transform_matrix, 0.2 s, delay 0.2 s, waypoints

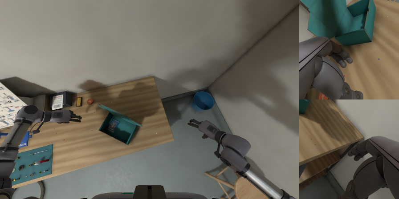R 276 -301 153, 8 7 -99, 76 64 11, 96, tips 15 -13 123, 26 105 124, 5 106 125, -11 40 67, -27 38 59. L 337 521 118, 0 0 -100, -20 98 0, 62, tips 15 -8 124, 24 -85 126, 5 -85 125, -11 -40 67, -27 -38 60. Base. Head 0 69. Camera 215 -1 850, 36 0 -93, 0 -100 0
right matrix: -0.649 0.757 0.081 0.276 0.761 0.644 0.075 -0.301 0.005 0.110 -0.994 0.153; gripper: 0.096; thumb: 0.015 -0.013 0.123; index: 0.026 0.105 0.124; middle: 0.005 0.106 0.125; ring: -0.011 0.040 0.067; little: -0.027 0.038 0.059
left matrix: -0.980 -0.197 -0.003 0.337 -0.197 0.980 -0.003 0.521 0.003 -0.002 -1.000 0.118; gripper: 0.062; thumb: 0.015 -0.008 0.124; index: 0.024 -0.085 0.126; middle: 0.005 -0.085 0.125; ring: -0.011 -0.040 0.067; little: -0.027 -0.038 0.060
base: 0.000 0.000 0.000
head: 0.001 1.202

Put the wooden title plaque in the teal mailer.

right matrix: -0.660 0.746 0.084 0.279 0.751 0.656 0.074 -0.299 0.000 0.113 -0.994 0.153; ring: -0.011 0.040 0.066; little: -0.027 0.038 0.060
left matrix: -0.980 -0.197 -0.002 0.339 -0.197 0.980 -0.002 0.522 0.002 -0.001 -1.000 0.120; gripper: 0.063; index: 0.024 -0.086 0.126; middle: 0.005 -0.086 0.125
base: 0.080 0.059 0.001
